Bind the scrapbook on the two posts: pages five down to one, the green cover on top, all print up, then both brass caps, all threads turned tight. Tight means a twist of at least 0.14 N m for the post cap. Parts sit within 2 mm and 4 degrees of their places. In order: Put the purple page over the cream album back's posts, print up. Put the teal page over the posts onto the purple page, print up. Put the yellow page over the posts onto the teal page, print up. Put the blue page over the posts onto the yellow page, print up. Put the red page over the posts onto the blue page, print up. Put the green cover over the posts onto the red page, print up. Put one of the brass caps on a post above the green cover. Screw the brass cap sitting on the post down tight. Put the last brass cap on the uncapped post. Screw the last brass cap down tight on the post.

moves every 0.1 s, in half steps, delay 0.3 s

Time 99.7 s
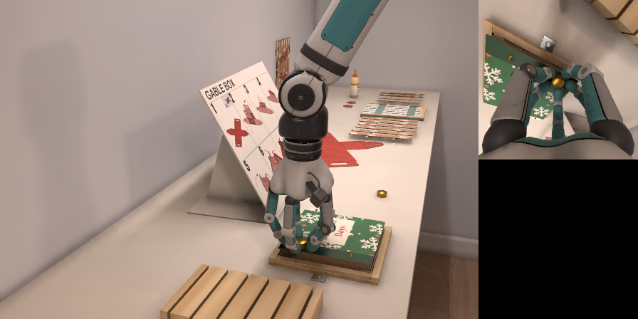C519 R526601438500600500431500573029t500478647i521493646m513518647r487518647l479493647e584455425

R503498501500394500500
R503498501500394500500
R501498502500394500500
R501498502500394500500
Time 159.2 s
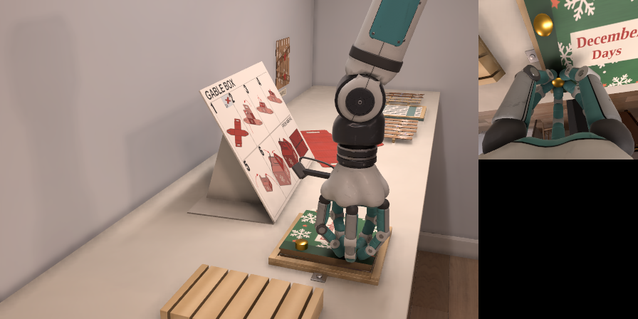C519 R546601430500600500600500505019t500482646i517495646m510514646r490514646l484495646e587445422

R501498502498394501500t500498500
R503498501498392501500
R503498501500392500500m501502500l498500500
R503498501500394500500
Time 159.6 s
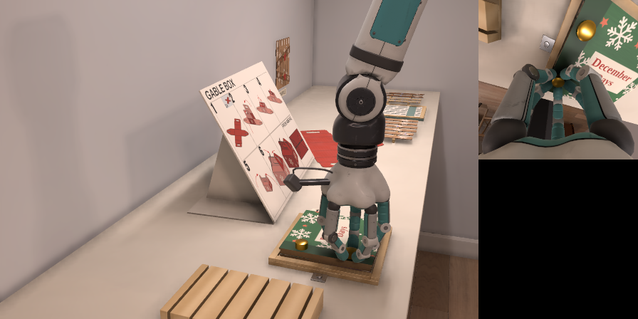C519 R546601430500600500573500568022t500480646i518494646m510515647r489515646l482493647e587445422

R503498501500394500500t500499500i501499500m501501500r499501500
R503500501500394500500
R503498501500394500500l499500500
R503498501498394501500
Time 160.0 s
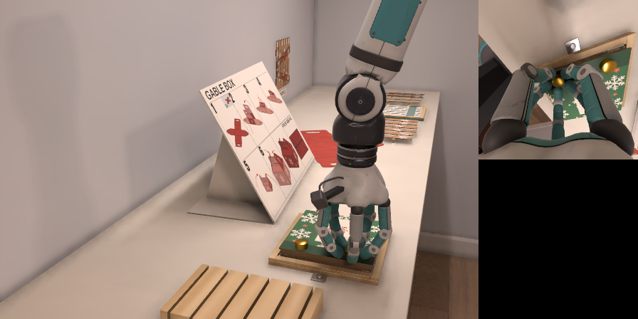C519 R546601430500600500503500600025t500479646i520494646m512517646r488516646l480494646e587445422

R503498501498392501500
R501498502500392500500
R501498502501394502500
R503500501500394500500
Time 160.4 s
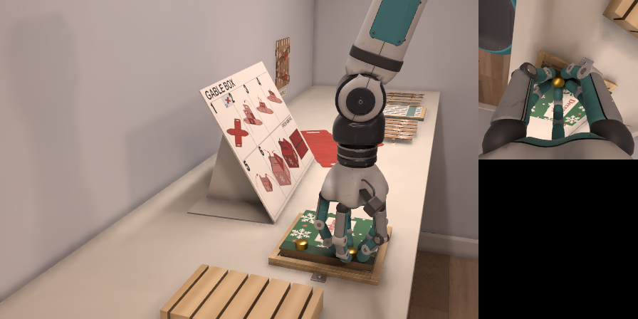C519 R546601430500600500431500572027t500478646i520493646m512517646r487517646l480493646e587445422

R503500501500394500500
R501498502500394500500
R503498501500394500500
R503498501498394501500
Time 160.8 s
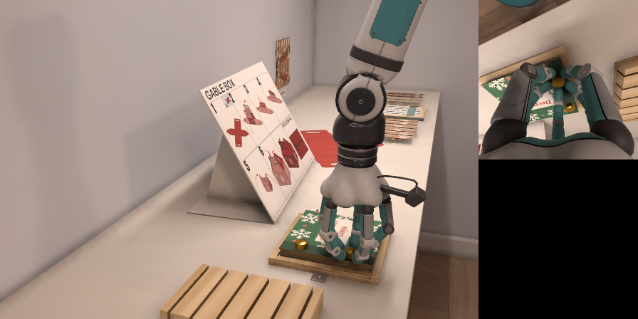C519 R546601430500600500400500501027t500478646i520493646m512517646r487517646l480493646e587445422

R503498501498392501500
R503498501501392502500
R503500501501394502500
R503500501500394500500
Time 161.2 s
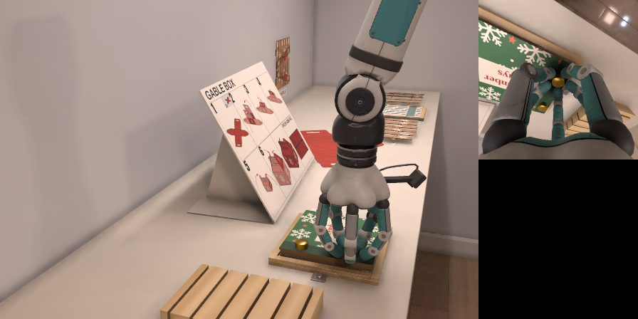C519 R546601430500600500429500430027t500478646i520493646m512517646r487517646l480493646e587445422

R501500502500394500500m501501500
R501500502500394500500
R503500501500394500500
R503500501500392500500t500503500i497501500m498497500r502497500l503501500
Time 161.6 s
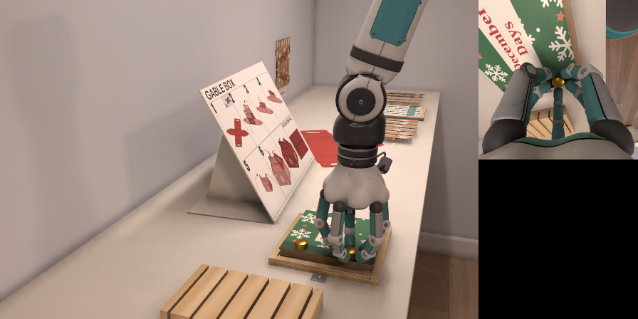C519 R546601430500600500501500400027t500478646i520493646m512517646r487517646l480493646e587445422

R503500501498394501500t500504500i496502500l504501500
R503500501498422501500t500504500m498496500r500501500
R503500501500464500500t500504500i496501500m498496500l504502500
R503500501500490500500t500504500i500499500m498496500l504502500
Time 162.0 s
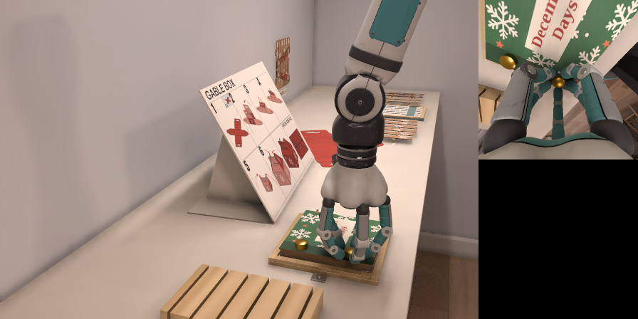C519 R546601430500600500572500430026t500479646i520493646m512517646r488517646l480493646e587445422

Rt500502499i497500498m498497498r502497499l503502498
Rt500505497i491502495m495492495r506491496l508503495
Rt500509494i485505492m492487491r509487493l514505491
R503500501500530500500t500509494m492487491r508489493
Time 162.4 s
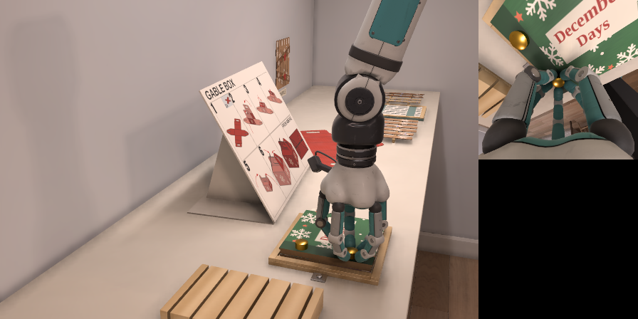C519 R546601430500600500592499460021t500483647i517495647m510515647r488517646l484494647e587445422

R503500501500572500500t500509495
R503500501500598500500
R503500501500606500500m491489492l513504492
R503500501500608500500
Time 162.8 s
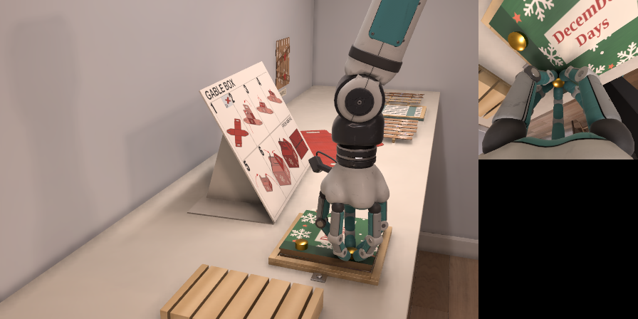C519 R546601430501600500588499453017t500484645i515495646m510513646r490514645l485495646e587446422

R503500501500608500500
R503500501500606500500
R502500499500606500500i488506492r506490494l513503492
R502500499500608500500
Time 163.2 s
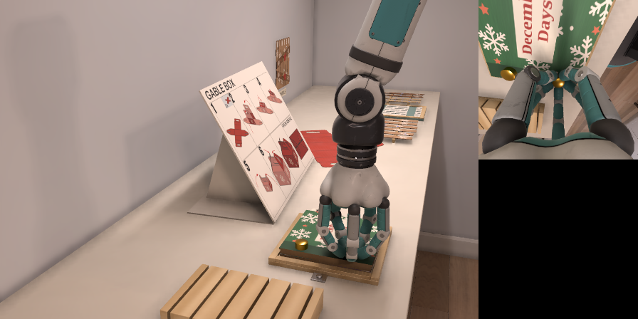C519 R546601430500600500532499405017t500484645i515495646m510513646r491514645l485495646e587446422

R503500501500608500500
R503500501500608500500
R502498499500608500500
R500498500500606500500
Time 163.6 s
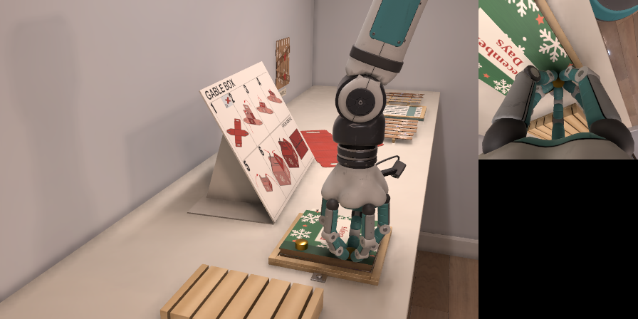C519 R546601430500600500454500411017t500484645i516495645m510513646r490514645l485494645e587446422

R501500502500606500500
R501498502500608500500
R501498502498608501500
R501500502498608501500
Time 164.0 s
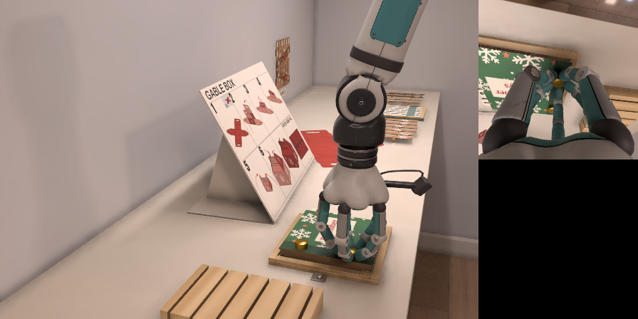C519 R546601430500600500405500470017t500484645i515495645m510513646r490513645l485494645e587445422

R501500502500608500500l513503493
R501498502500606500500
R503498501500606500500
R503498501500608500500
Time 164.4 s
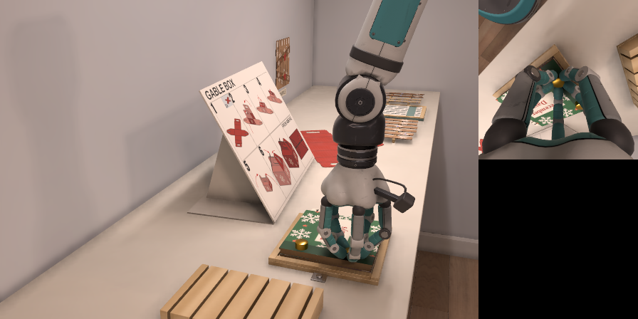C519 R546601430500600499412500548017t500484646i516495645m510513646r490513645l485494645e587446422

R503498501500608500500
R503498501500608500500
R503498501500608500500i488506493l514502493
R503498501500608500500
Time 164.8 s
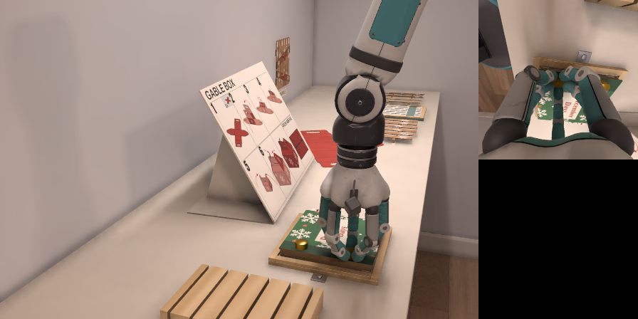C519 R546601430500600500472500596017t500484646i515495645m510513645r490514645l485494645e587446422

R503498501500608500500
R503498501500608500500i488508493r504489494l514500493
R503498501500608500500i489510493m487492493r503487494l515498493
R503498501500608500500
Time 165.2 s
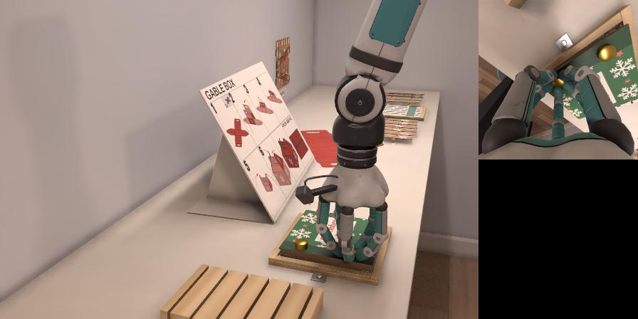C519 R546601430500600500550500587017t500484646i515494645m511512645r491514645l485495646e587446422

R503498501500594500500t500506497i493506495m492495495r502492496l510499495
R503498501500552500500t500501499i499502499m498499499r500497499l502503499
R504498500500500500500t500499500i501500500m500501500r499499500l499503500
R504498500500448500500t500498500i502500500m500501500l498503500
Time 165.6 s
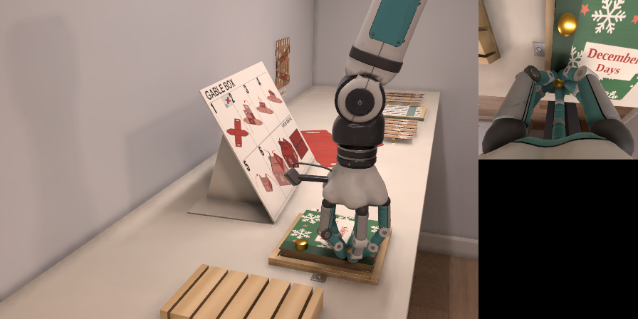C519 R546601430500600499597500525017t500484645i514493645m513511646r492515645l485493646e587446422

R503498501500410500500r499499499
R503498501500396500500t500499500i501500500m500501499r499500499l498503499
R501498502501394502500t500498500i502499500m501502499r499502499l498502499
R501498502501394502500l498501499
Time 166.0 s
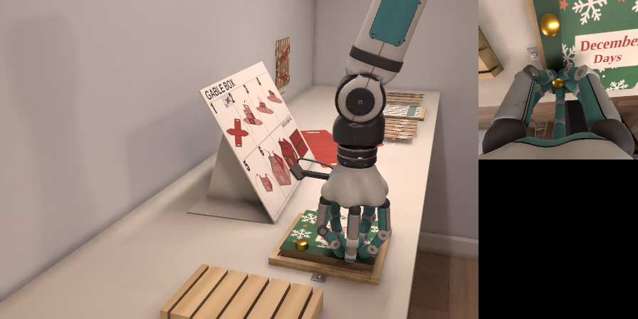C519 R546601430500600500598500520020t500483646i516492646m514512646r492517646l484493646e587445422

R501498502500394500500m501501500r499501500
R503498501500396500500r500499500
R503500501498396501500t500499501i502502501m498504502r496501502l499498501
R503500501498394501500t500503501i498503501m496501502r498498502l502499502
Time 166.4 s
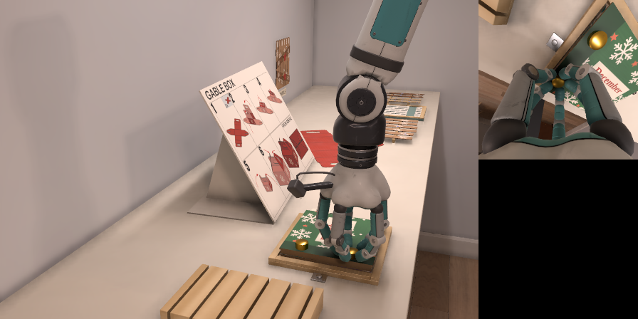C519 R546601430500600500555500583024t500481646i518492646m515513645r491518645l481496645e587445422

R501498502500394500500m496500501r499497501l503499501
R503500501500426500500t500500499i496502501m497497501r502496501l504501501
R501502502500468500500t500498500i495502500m497496500r503496500l499500500
R501502502i495502500m498497500r500501500
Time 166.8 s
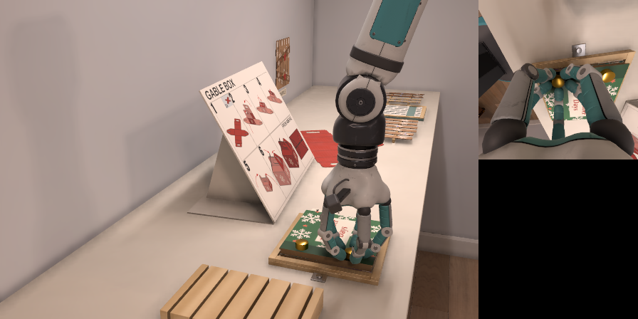C519 R546601430500600499481500598025t500480647i519494646m512516646r488517646l481494646e587445422

Rt500501499i497501498m498497498r502498498l503503498
Rt500506497i492503495m495493495r506493495l510505495
R505502502500514500500t500509495i487505491m492489492r510488492l516506492
R503500501500554500500t500509496i485505491m491487491r511487491l518506491
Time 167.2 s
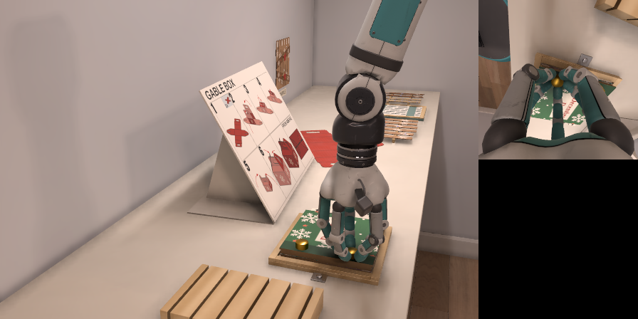C519 R546601430500600500449500586021t500480647i515495648m509514647r488515647l481493647e587445422

R503500501500590500500i485505491r509487492l517506491
R503500501500606500500i485507491m489489491r507486492l517504491
R503500501500608500500i486509491m487490491r505485492l517501491
R503500501500608500500i488512491m485493491r502483492l518496491
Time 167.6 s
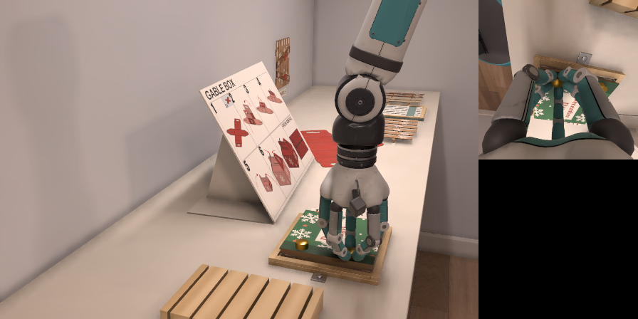C519 R546601430500600500464500593017t500483645i514494646m510511646r491515646l483495646e587446422

R504500500500608500500i489513491m484495492r499482492l520492491
R504500500500608500500i490514491m484497493l521489491
R504500498500608500500t500508496i490515492m484498494r497481493l521488491
R504500498500608500500
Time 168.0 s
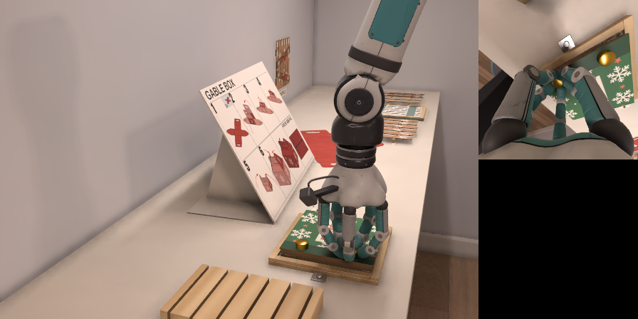C519 R546601430500600500541500591016t500484645i511492646m512507645r496516645l482501646e587446422

R504500498500608500500i491516492m483499493r497481492
R502500499500578500500
R501500497500534500500t501508496i488509492m484494492r500481491l516505491
Rt501509495i488501494m490491493l511512493
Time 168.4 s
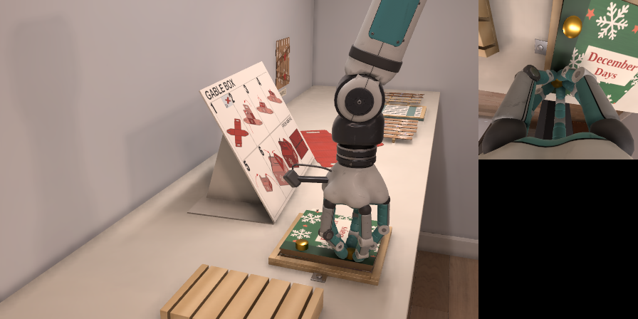C519 R546601431500600499594500535016t500484645i512493646m512508645r494516646l482497646e587446422

Rt501509495i488496495m494488493l510514493
Rt501508495i490499495m496489494r506487492l511510493
R499498498t500504498i495498498m498495497r502493497l505505497
R499496498t500500501i500501500m499500500r499500500l500499500
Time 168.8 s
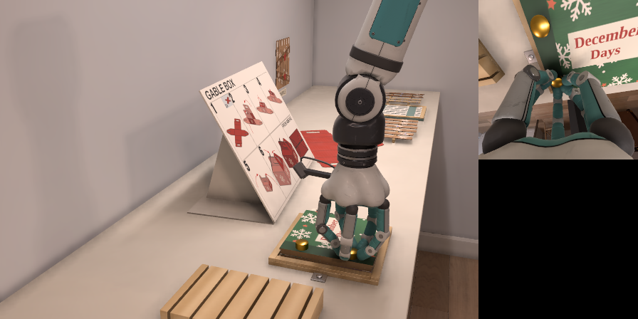C519 R546601430500600499600500501017t500483645i514504645m503515645r489513646l488487645e587446422

R499496498501472502500t500499500m499501500r499500500
R500496500501434502500i500500499m499501500r499500500l500499500
R500496500500412500500t500499499i500499499m500500499l499500499
R500496500500406500500t500498500i501498499m501501499r499501499l498500499
R500496500499406503500t500495500i505495500m505504499r497504499l495500500
R503496501498408501500t500496501i508493501m508504500r497505499l494503501
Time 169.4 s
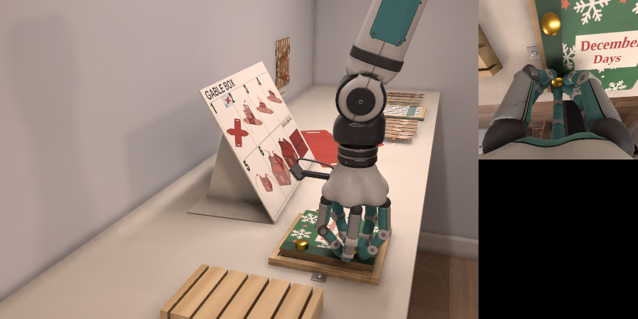C519 R546601430500600500597500523021t500482646i516505645m504517646r488514647l486486646e587445422

R503496501500408500500t500497501i506490502m509502501r498504500l494505501
R501496502500408500500m506500502r500502501l496505501
R501496502500408500500i500495501m503499501l497503500
R503496501500408500500l498502500
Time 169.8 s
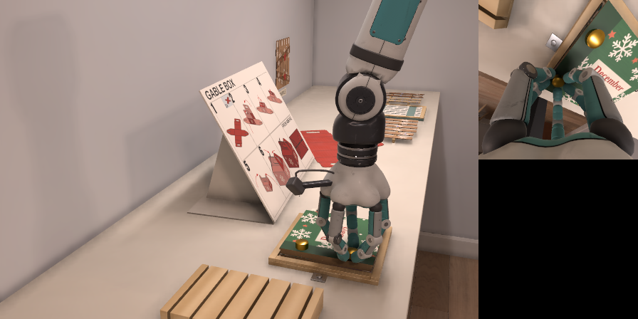C519 R546601430500600499560500580028t500478646i520501645m508520645r486517646l482487646e587445422

R503496501498408501500m500499500
R503496501498408501500
R503498501500434500500
R503498501500472500500
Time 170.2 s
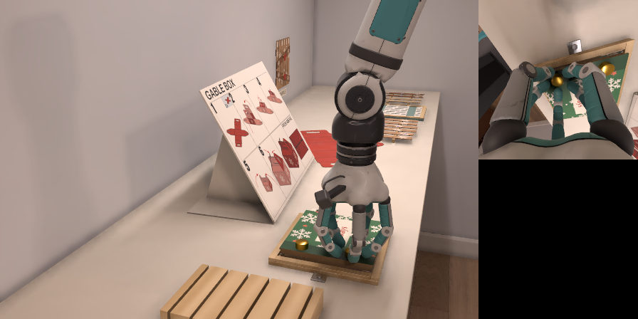C519 R546600430500600500496500600032t500476647i523493646m514520647r486519647l478492646e587445422

hold
hold
R504504503501500502500
R504508503t500502500i499500500m499498500r501499500l501501500
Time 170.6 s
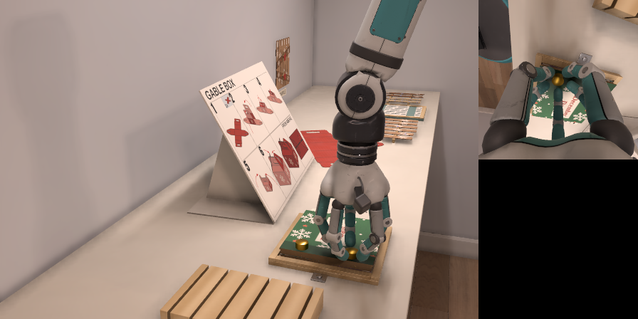C519 R546600430500600500451500587032t500476647i523493646m514520647r486519647l477492646e587444422

R503506501t500505500i495501500m497496500r503496500l504502500
Rt500505500m497496500
R503500501t500505500i495502500m497496500r503496500l505501500
Rt500505500i495502500m497495500r503496500l505501500
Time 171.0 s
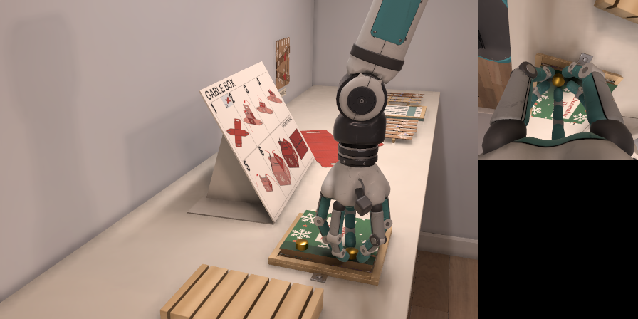C519 R546601430500600500451500587031t500477647i523493646m514519647r486519647l477493646e587445422

Rt500500499i495502500m497495500r503496500l505501500
Ri495502500m500499500r501499500l505502500
Rt500506498i495502497m497495497r504496497l505502497
Rt500510496i489503493m493491493r507491493l511504493
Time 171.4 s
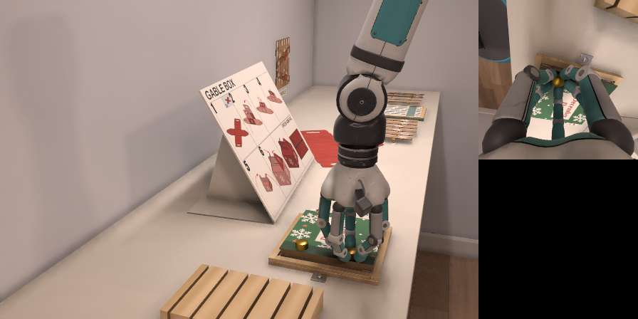C519 R546601430500600500451500587020t500482647i517495647m510515647r489515647l482494647e587445422

Rt500512494i485505490m490487490r510487490l515505490
R503500501500508500500t500511494r509487491
R503500501500544500500l514504492
R503500501500584500500i486504492m491488492
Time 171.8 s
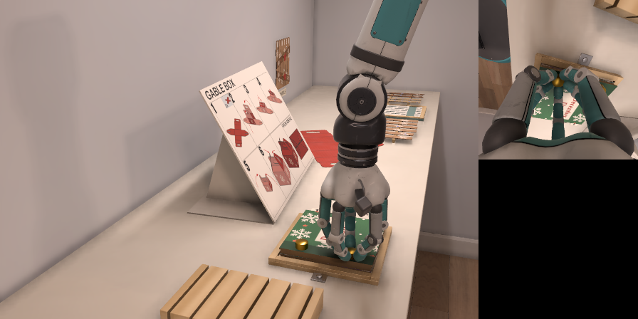C519 R546601430500600500451500587018t500483647i516495647m510513647r490514647l484495647e587445422

R503500501500604500500i487505492m490489492r507487492l514502492
R503500501500608500500i488508492m488491492r505485492l515500492
R503500501500608500500i489511492m486493492r503484492l515496492
R503498501501608502500t500511494i491513493m484495492r500482492l516493493
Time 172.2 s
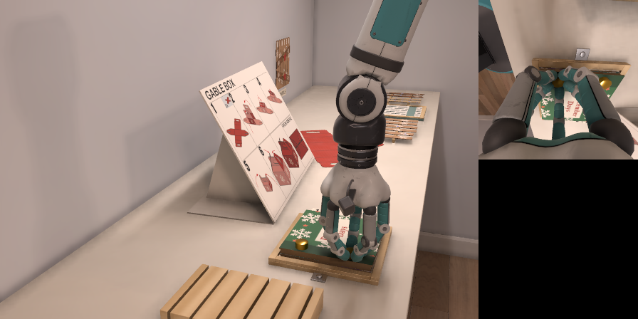C519 R546601430500600500471500596017t500484646i515494646m511512646r492515646l484497646e587445422

R504498500501608502500i491513493m484496493r497481492l516492493
R504500500498608501500m484497494r495481493l517491493
R504500498498608501500t500512493i491509493l518490492
R504500498500608500500i491508494l517496492
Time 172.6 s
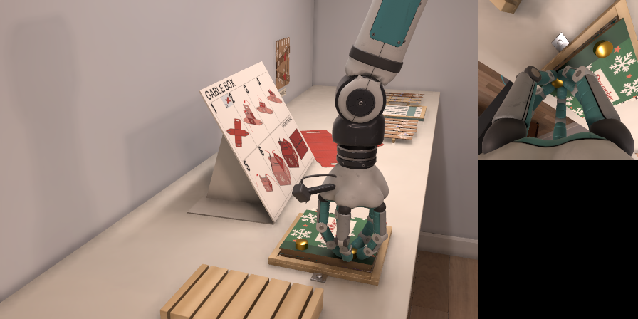C519 R546601430500600501556500583016t500484646i513493645m513508645r497516645l482500646e587445422

R502500499500584500500i490505494m488493493r499482492l516504491
R502500499500542500500i490502495m489492493l512511493
Ri490502495l511512493
hold
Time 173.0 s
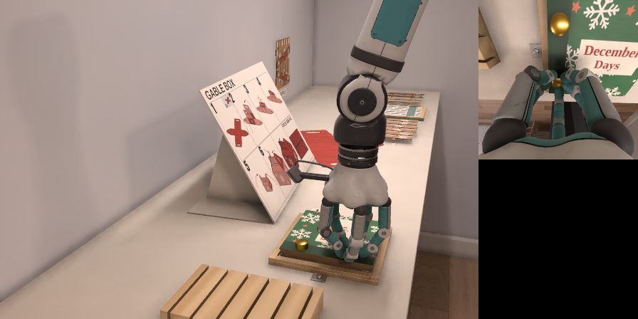C519 R546601430499600500596500527016t500484646i515499645m509512646r492514646l486489646e587445422

Ri489502494m489491492r504483491l510511493
R503498501
Rt501512494i490502495l510512493
hold
Rt501512494i490501495l510513493
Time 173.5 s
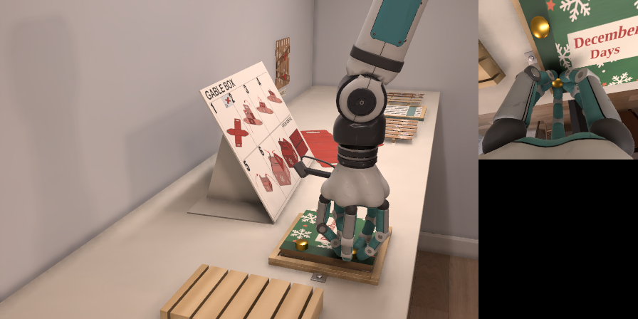C519 R546601430500600500600500499017t500484646i515497646m509513646r489514646l485491646e587445422

R503498501
Rt501512493i490500495l510514493
hold
Rt501512493r505483491l510515492
Rt500508495i493500497m492493495r504489494l509507495
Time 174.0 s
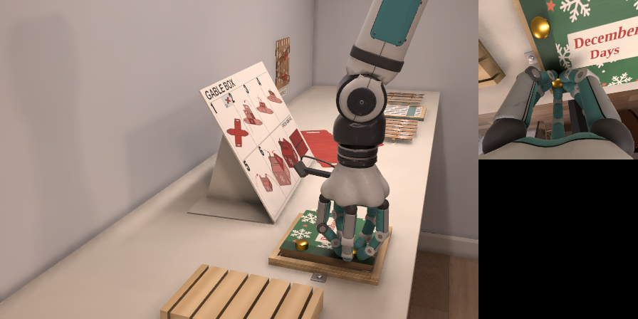C519 R546601431500600500600500500017t500485646i514497645m509513646r489514647l485492646e587445422

Rt500503499i498500500m498498499r501496499l504500499
Rt500499500i501500500m500501500r499500500l501497500
Rm500501500r499500500
Rt500500499i500500499r499501499l500498499
Rt500500499i501500499m500501499l500499499
Rt500497499i503499499m502503499r498503499l497498499
Rt500494500i507497500m504506500r497504500l494498500
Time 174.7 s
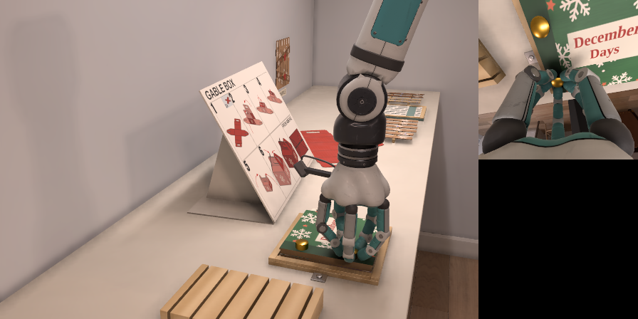C519 R546601430500600500600500500020t500482647i516497646m510514647r488515647l482492647e587445422

Ri506497501l495500500
Rm502503501r499502501
Ri501498501l499502500
Rl500501500
hold
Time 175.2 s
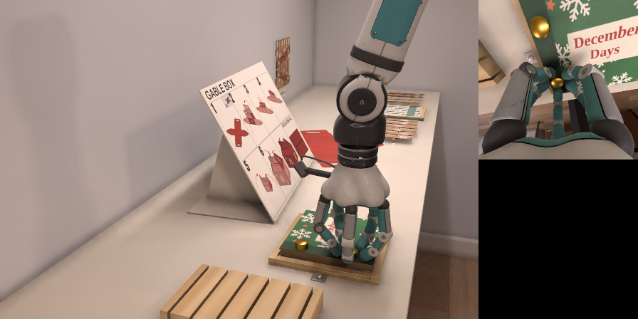C519 R546601430500600500600500500030t500477646i521495646m513519646r486519646l478491646e587445422

hold
R502500499500498500500t500499500i501500500m501501500r500501500l499500500
R502498499500496500500
R502482499500496500500r499502500
R503462501500496500500t500498500i502499500m501502500l498500500
R501430502t500495500i505498500m503504500r497504500l495499500
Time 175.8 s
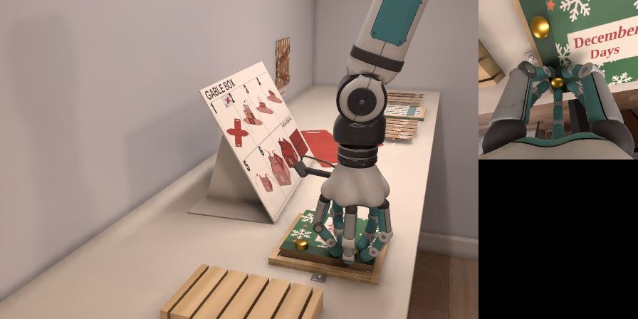C519 R546601430500600500600500500032t500476646i523493647m514520647r486519647l477492646e587445422

R504406503t500492500i508497500m505507500r495506500l492498500
R503392501t500490500i510497500m506508500r494508500l490497500
R503394501t500492500i509497500m505507500r495507500l492497500
R501402502t500495500
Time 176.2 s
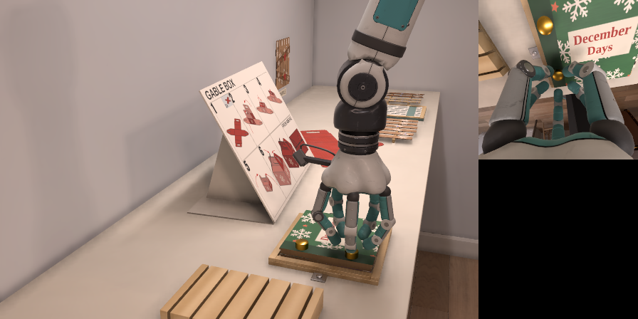C519 R546593430500600501600500503038t500473646i525492646m516522647r485521647l474492646e590439421

R501414502
R503434501
R503452501
R503474501
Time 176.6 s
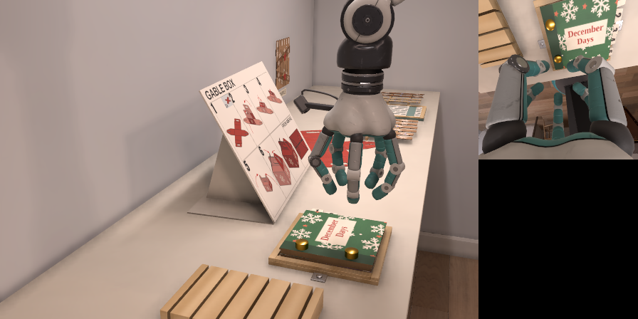C519 R546571430499600501600500503058t500463646i535488646m522530647r479529647l465489646e600422419

hold
hold
hold
hold
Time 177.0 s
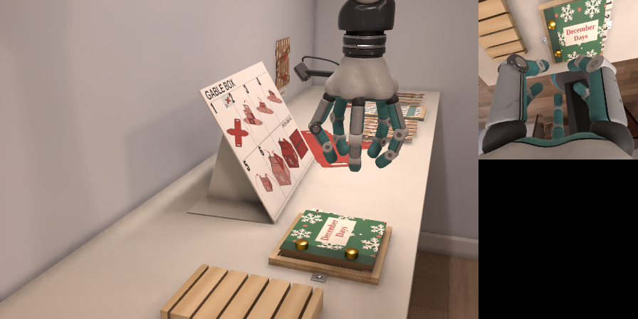C519 R546560430500600501600500503059t500462646i536488646m522531647r478530647l464488646e606416418

hold
hold
hold
hold
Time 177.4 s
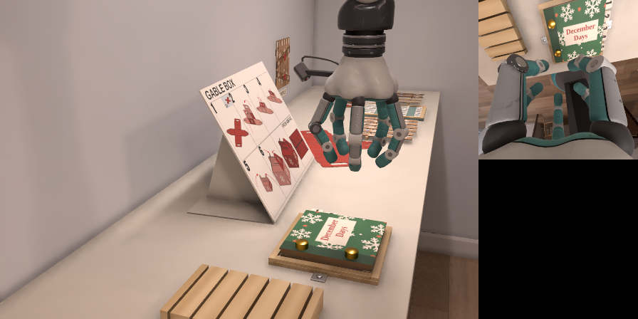C519 R546560430500600501600500503059t500462646i536488646m522531647r478530647l464488646e606416418

hold
hold
hold
hold
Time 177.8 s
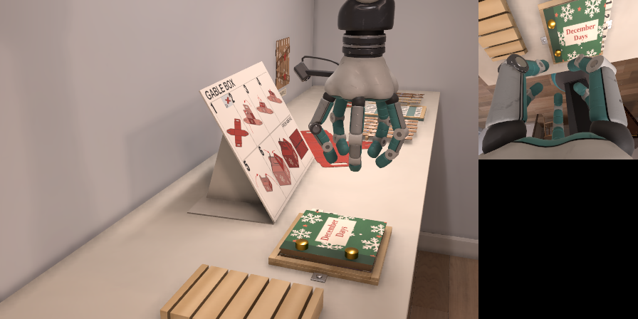C519 R546560430500600501600500503059t500462646i536488646m522531647r478530647l464488646e606416418

hold
hold
hold
hold
